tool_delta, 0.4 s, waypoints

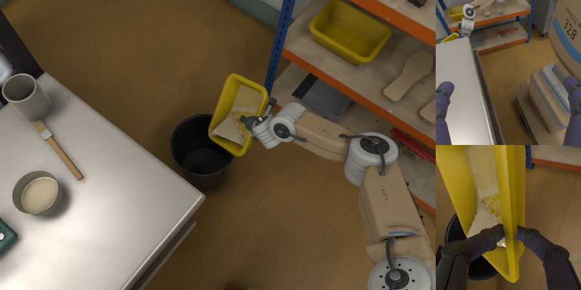R 124 1057 539, -7 85 52, 90 27 -34, 0, tips 0 -9 145, 0 8 146. L -196 613 -78, 71 54 46, 54 1 -84, 126, tips 0 75 146, 0 -74 147. Camera 1516, 1 91 41, 100 -1 0

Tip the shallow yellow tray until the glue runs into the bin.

R514469489497512467499t500522488i500469481 L500500500500500500500
